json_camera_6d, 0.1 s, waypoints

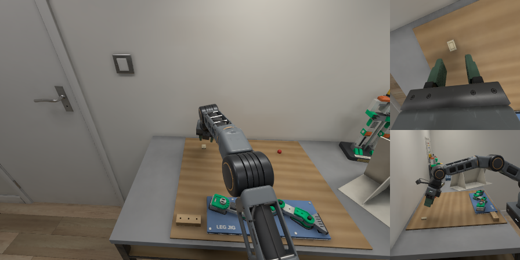R 57 35 861, 1 54 84, 98 15 -10, 42. Base. Camera 622, 0 -82 -57
{"arm": {"position": [0.057, 0.035, 0.861], "rotation": [0.180, -0.830, 0.529, 0.984, 0.147, -0.103], "gripper": 0.042}, "base": [0.000, 0.000, 0.000]}

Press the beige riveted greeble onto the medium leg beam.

{"arm": {"position": [0.050, 0.034, 0.896], "rotation": [0.034, -0.865, 0.501, 0.999, 0.027, -0.021], "gripper": 0.042}, "base": [0.000, 0.000, 0.001]}
